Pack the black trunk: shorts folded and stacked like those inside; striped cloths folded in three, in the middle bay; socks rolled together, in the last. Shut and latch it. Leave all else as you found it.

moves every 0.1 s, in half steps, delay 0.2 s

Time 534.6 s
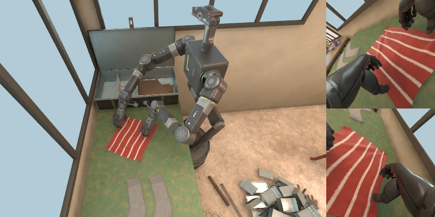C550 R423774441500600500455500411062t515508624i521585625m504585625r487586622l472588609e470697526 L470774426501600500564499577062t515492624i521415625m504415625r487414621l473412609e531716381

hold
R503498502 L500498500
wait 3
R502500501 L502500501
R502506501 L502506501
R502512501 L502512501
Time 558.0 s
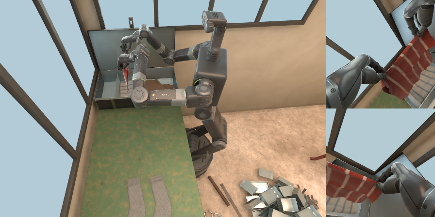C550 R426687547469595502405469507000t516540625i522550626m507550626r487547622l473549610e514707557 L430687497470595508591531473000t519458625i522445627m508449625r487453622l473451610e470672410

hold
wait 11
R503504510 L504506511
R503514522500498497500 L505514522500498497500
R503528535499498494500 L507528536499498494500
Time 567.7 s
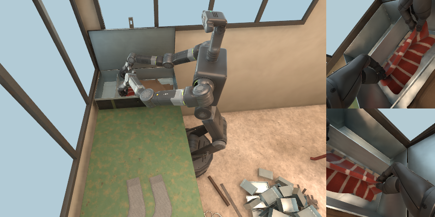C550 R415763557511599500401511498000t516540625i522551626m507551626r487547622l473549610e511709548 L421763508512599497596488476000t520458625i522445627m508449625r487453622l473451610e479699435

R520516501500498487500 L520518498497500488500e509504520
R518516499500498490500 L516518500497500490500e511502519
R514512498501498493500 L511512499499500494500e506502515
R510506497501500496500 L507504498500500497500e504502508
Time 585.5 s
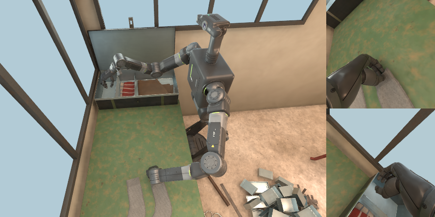C550 R400720486493600498405493470017t515531624i521563625m504563625r487563622l473565610e485714525 L489782341508597476530475408002t515460625i521440625m504446625r487453622l472445610e554688327

Lt500494499i500504500m500506499l500502500
Lt500497499i500505500
Li500506500
Li500506499
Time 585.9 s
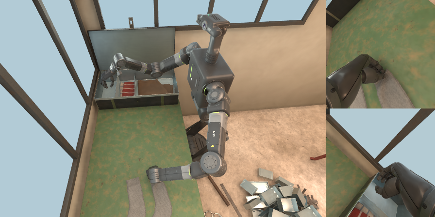C550 R400721486493600498405493470017t515531624i521563625m504563625r487563622l473565610e485714525 L490782341508596475530474408000t515459626i521444626m504449627r487453622l473451609e554688327

Li500506499m500501499
Lt501478493i499507496m501504497
L504500498t503463485i498514493m501508495
L503486492502500501500t506454476i498520489m501512493
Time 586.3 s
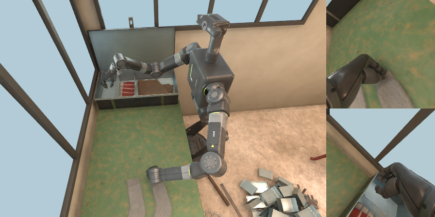C550 R400721486493600498405493470017t515531624i521563625m504563625r487563622l473565610e485714525 L490782341508596475530473408000t515461626i522448626m504451626r487453622l472451609e554688327

L502468488504498501500t506456476i498523489m501514493
L498444483509498502500
L497426482512496504500m499515492
L497418482513496506500t507462478
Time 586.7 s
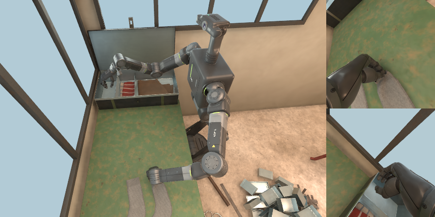C550 R400721486493600498405493470017t515531624i521563625m504563625r487563622l473565610e485714525 L490780339508597476530475408000t514454625i521445626m506448627r487453622l472451609e556687326

L498416483515496504500t507467480
L497416488515496504500
L497416490513496506500
L498416496510496503500
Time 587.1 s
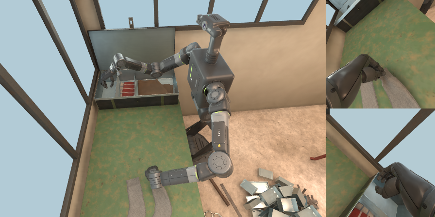C550 R400720486493600498405493470017t515531624i521563625m504563625r487563622l473565610e485714525 L489764336505599485533484407000t512447622i521451625m504446628r487453622l472451609e561682324

L499414502506494502500
L499410507504494501500
L498406509503494502500
L498408512504494501500
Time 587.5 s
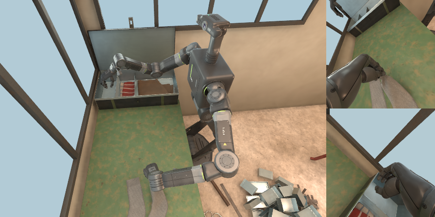C550 R400721486493600498405493470017t515531624i521563625m504563625r487563622l473565610e485714525 L488748335503600493536492407000t512447622i521451625m503446628r487453622l472451609e565677323

L497406513504494501500
L496406515504494501500
L496408518503494502500
L499416520502494501500
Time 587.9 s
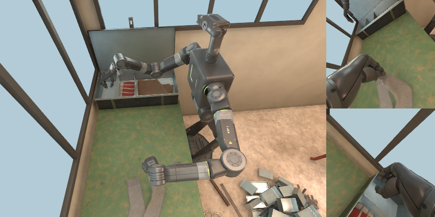C550 R400720486493600498405493470017t515531624i521563625m504563625r487563622l473565610e485714525 L487729336502600496541495409000t512447622i521451625m503446628r487453622l472451609e569673323

L500418523503494500500
L499424524504494501500
L497432526504494501500
L499444527502492501500
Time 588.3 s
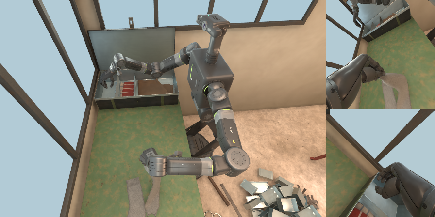C550 R400720486493600498405493470017t515531624i521563625m504563625r487563622l473565610e485714525 L487712340501600497544497410000t512447622i521451625m504446628r487453622l472451609e570671323

L499450533502492501500
L506456543502490501500
L511460557502490501500
L516462569500488500500
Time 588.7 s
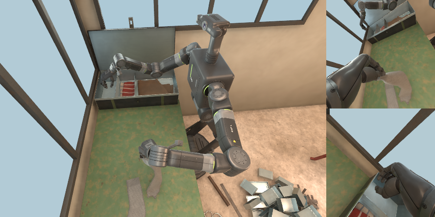C550 R400721486493600498405493470017t515531624i521563625m504563625r487563622l473565610e485714525 L486700345500600500549499413000t512447622i521451625m504446628r487453622l472451609e569669323

L522466579500488500500
L526470587500490500500
L526476590500490500500
Re500500500 L522482579502492501500e500490500
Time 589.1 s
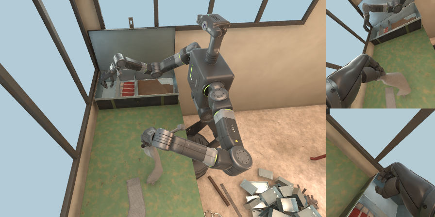C550 R400720486493600498405493470017t515531624i521563625m504563625r487563622l473565610e485714525 L489692358500600500556500417000t512447622i521451625m504446628r487453622l472451609e571668323

L517488559503494500500
L509492533
L504498514500498500500
L503498502
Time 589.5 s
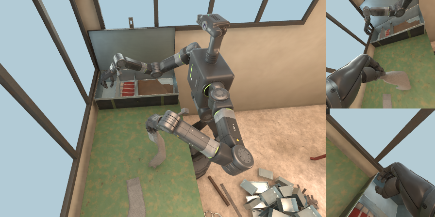C550 R400721486493600498405493470017t515531624i521563625m504563625r487563622l473565610e485714525 L493689373500600500561500420000t512447622i521451625m504446628r487453622l472451609e571667323

hold
hold
hold
hold
